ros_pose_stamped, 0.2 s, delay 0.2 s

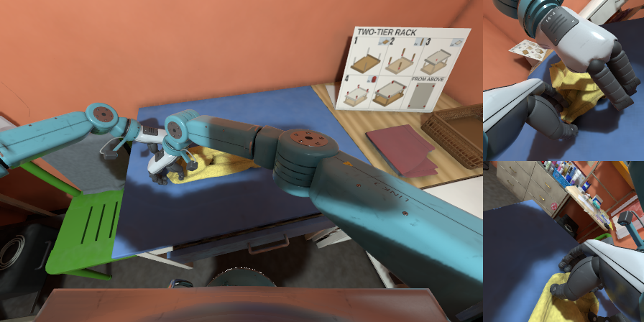R 440 222 797, 1 -7 -100, -18 98 -7, 36, tips 15 22 124, 21 73 126, 4 73 125. L 536 243 798, 3 -10 -99, -29 95 -11, 39, tips 15 -18 125, 21 -72 125, 4 -72 125. Base. Head 0 55. Camera 164 0 1290, 57 0 -82, 0 -100 0
right_pose: {position: {x: 0.4396, y: 0.2217, z: 0.7966}, orientation: {x: -0.091, y: 0.995, z: -0.033, w: 0.001}}
right_gripper: {position: 0.0362}
right_thumb: {thumb_x: 0.0148, thumb_y: 0.0220, thumb_z: 0.1241}
right_index: {index_x: 0.0208, index_y: 0.0733, index_z: 0.1257}
right_middle: {middle_x: 0.0042, middle_y: 0.0732, middle_z: 0.1252}
left_pose: {position: {x: 0.5364, y: 0.2433, z: 0.7983}, orientation: {x: -0.145, y: 0.988, z: -0.054, w: 0.009}}
left_gripper: {position: 0.0388}
left_thumb: {thumb_x: 0.0145, thumb_y: -0.0184, thumb_z: 0.1248}
left_index: {index_x: 0.0212, index_y: -0.0719, index_z: 0.1254}
left_middle: {middle_x: 0.0043, middle_y: -0.0724, middle_z: 0.1251}
base: {forward: 0.0000, left: 0.0000, turn_left: 0.000}
head: {pan: -0.001, tilt: 0.960}

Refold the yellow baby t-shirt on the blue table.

right_pose: {position: {x: 0.4423, y: 0.2131, z: 0.7949}, orientation: {x: -0.091, y: 0.995, z: -0.035, w: 0.001}}
right_gripper: {position: 0.0000}
right_thumb: {thumb_x: 0.0184, thumb_y: 0.0558, thumb_z: 0.1127}
right_index: {index_x: 0.0198, index_y: 0.0482, index_z: 0.1187}
right_middle: {middle_x: 0.0042, middle_y: 0.0598, middle_z: 0.1212}
left_pose: {position: {x: 0.5381, y: 0.2349, z: 0.7941}, orientation: {x: -0.141, y: 0.988, z: -0.057, w: 0.008}}
left_gripper: {position: 0.0000}
left_thumb: {thumb_x: 0.0183, thumb_y: -0.0558, thumb_z: 0.1131}
left_index: {index_x: 0.0199, index_y: -0.0504, index_z: 0.1193}
left_middle: {middle_x: 0.0043, middle_y: -0.0607, middle_z: 0.1220}
base: {forward: 0.0000, left: 0.0000, turn_left: -0.001}
